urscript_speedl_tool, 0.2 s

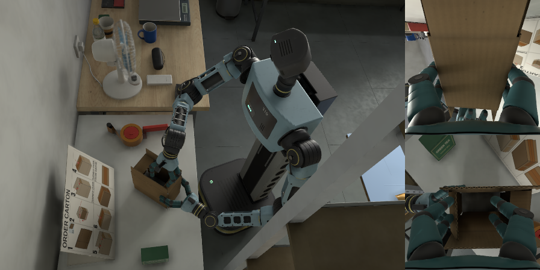R -32 1267 554, -18 94 -29, -84 0 54, 62, tips 18 -39 131, 19 39 131, -19 40 131, -19 -44 131. L 6 1371 544, -80 -1 59, -59 0 -80, 107, tips 19 61 132, 19 -62 131, -19 -63 132, -19 62 132. Base. Camera 1489, 9 85 51, 99 -10 0

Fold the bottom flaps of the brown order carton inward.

speedl(in_tool([-0.023, 0.040, 0.073, 0.00, 0.00, 0.00]), a=5) # right
rq_move(114) # right
set_thumb([0.000, 0.000, 0.000]) # right
set_index([0.000, 0.000, 0.000]) # right
set_middle([0.000, 0.000, 0.000]) # right
set_ring([0.000, 0.008, -0.002]) # right
speedl(in_tool([0.000, 0.000, 0.000, 0.00, 0.00, 0.00]), a=5) # left
rq_move(44) # left
set_thumb([0.000, 0.000, 0.000]) # left
set_index([0.000, 0.000, 0.000]) # left
set_middle([0.000, 0.000, 0.000]) # left
set_ring([0.000, 0.000, 0.000]) # left
set_base([0.000, 0.000, 0.00])
